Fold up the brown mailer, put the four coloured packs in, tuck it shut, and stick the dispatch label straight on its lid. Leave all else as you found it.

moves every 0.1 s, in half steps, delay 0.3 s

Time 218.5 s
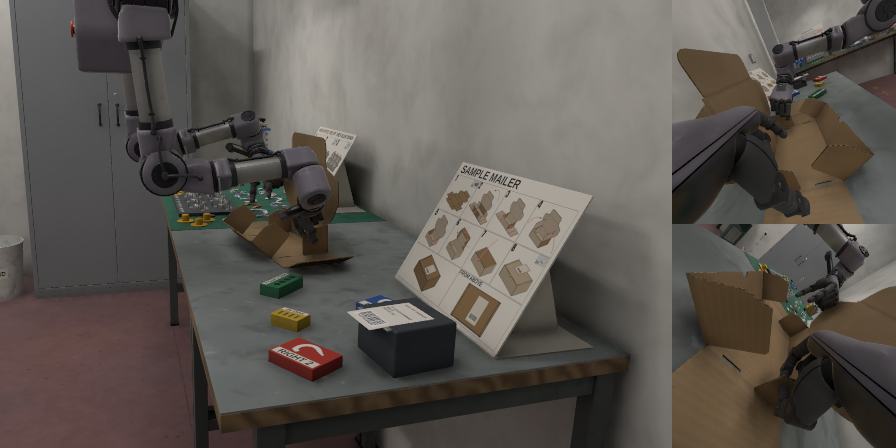C513 R485596613524592531461480590000t515536609i521548609m505545562r488543555l472540551e410546557 L450578667495591458434529569056t515502624i525405626m505456575r489460566l473462560e365544674

L500500500457454538500t500482500i499516500m500500497r500500497l500500497
L502500498457454538500t500476499i498522499m500500497
L501502494458454536500t500505499i501495499m500500501r500500501l500500501
L501504492457452538500t499515500i501486500
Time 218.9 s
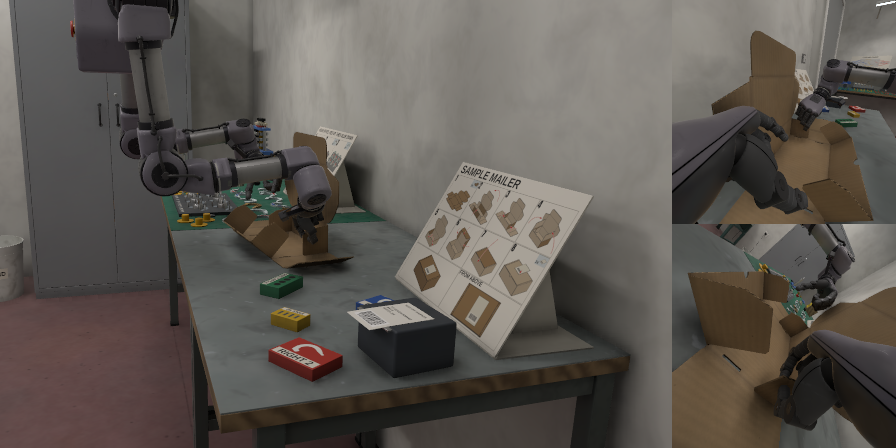C513 R485596612524592531461480590000t515536609i521548609m505545562r488543555l472540551e410546557 L450576666492569428408523532045t515494625i524413626m505456574r489460565l473462559e358542681

L500506490457454538500
L500508488457454538500t500506500
L500512488457454538500
L501518484457454538500
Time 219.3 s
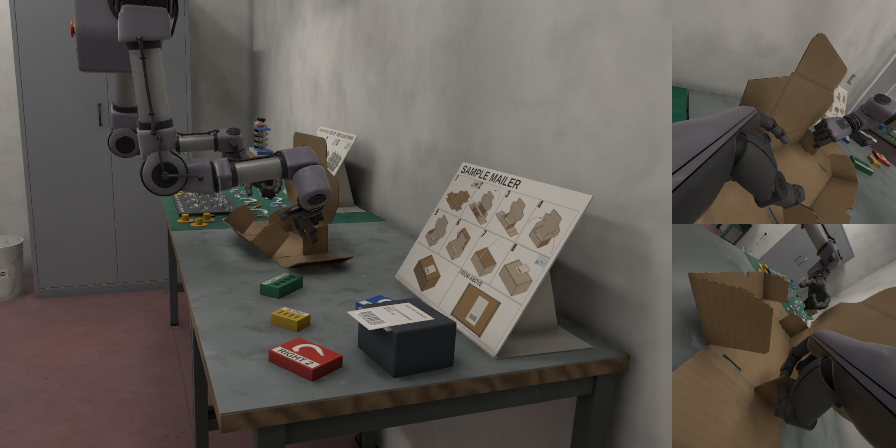C513 R485596612524592531461480590000t515536609i521548609m505545562r488543555l472540551e410546557 L451575665505542409400499494044t515494625i524413626m505456574r489460565l473462559e350541680

L503522482460456536500
Rt505523487i499481482 L502526486472468526500
L502532490483480516500
L503532496
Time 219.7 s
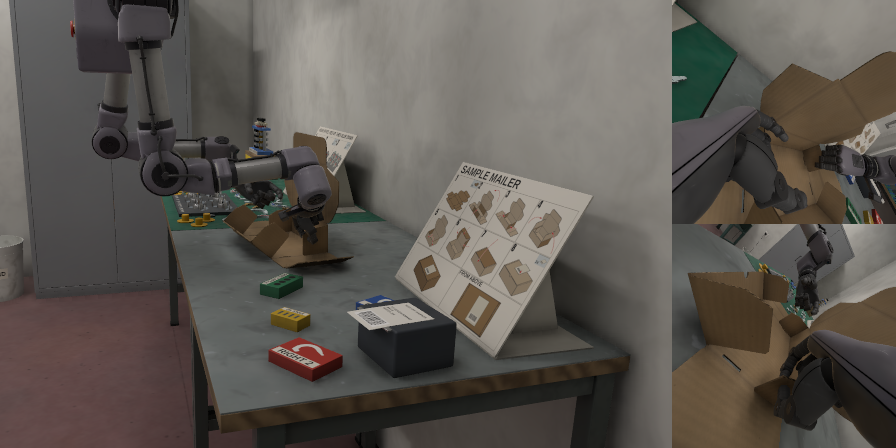C513 R485596612524592531461480590000t515536609i521548609m505545562r488543555l472540551e410546557 L453577661529516406412466467049t515497625i524410626m505456574r489460566l473462560e343541672

L502530498498498502500
L502518500
hold
Li501494499
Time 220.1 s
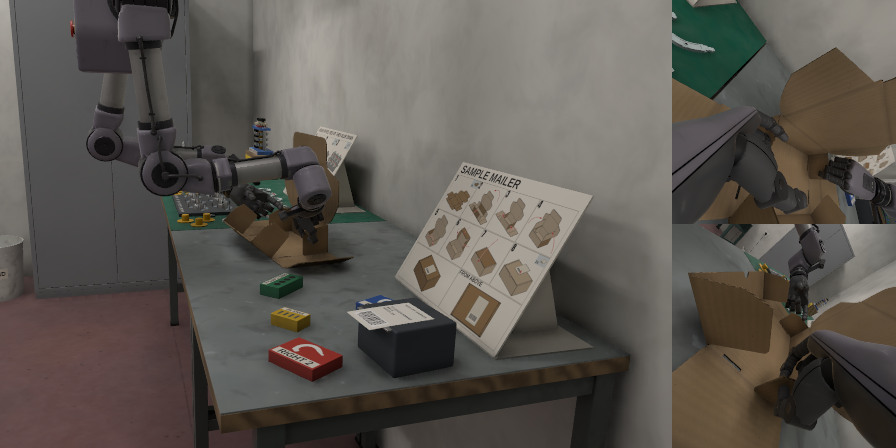C513 R485596612524592531461480590000t515536609i521549609m505545562r488543555l472540551e410546557 L454583660539509408420454461048t515497625i524411626m505456574r489460566l473462560e342542664

Li501493499
Rt504518490i499485487 Li501492499
R500502500t501506497i499494496 Li501491499
R500500500t500499500i500500501 Li501490499
R500498500i500501500 Li501490499
R500490500t500499500i500501500 Li501489499
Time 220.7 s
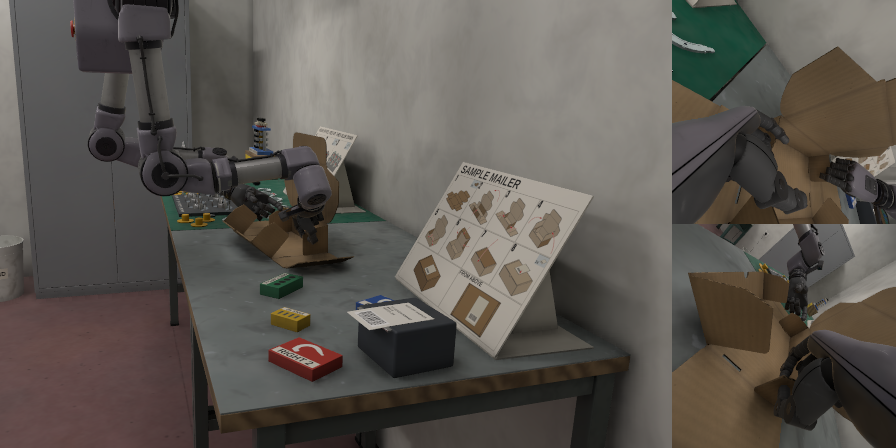C513 R485596612524592531461480590000t515536609i521549609m505545562r488543555l472540551e410546557 L454584660540509409420455461046t515497625i524415626m505456574r489460566l473462560e343543664

R500468498t500499500i500501500 Li501489498
R496446497500498502500t500497500i500503500 Li501489498
R481438491497496508500t500493500i501509500m500499503r500499503l500499502 Li501488498
R464442486493494517500t500491500i501513500m500499506r500497506l500499504 L498510500
R447450479490492525500t500490501i501514500m500500506r500498507l500499504 Li501487498
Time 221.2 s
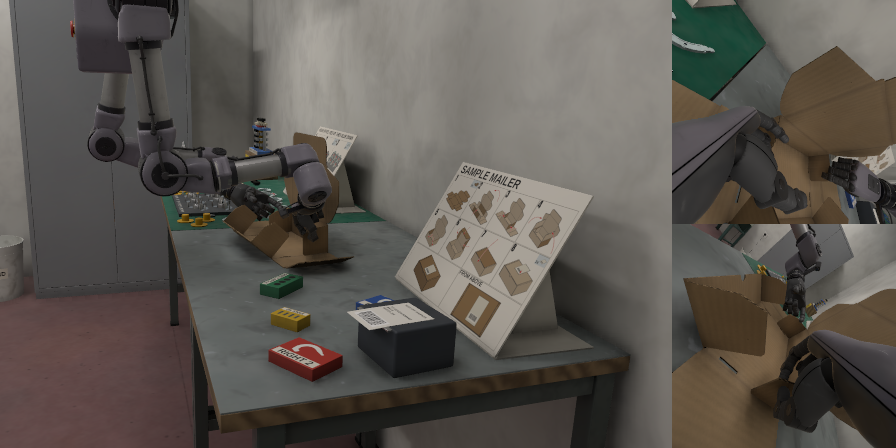C513 R485594613523592531461480590000t515534609i521550609m505545562r488543555l472540551e409546557 L454584660540509409420455461047t515497625i524413626m505456574r489460566l473462560e343543664

R435462473487490528500t501491499i501512500m500500506r500499506l500499505
R428482468485488532500t501493499i501508500m500500506r500500504l500499504 Li501487498
R430498468487488532500t500497499r500500503l500499503 Li501486498
R457504479490492523500i500502500l500500502
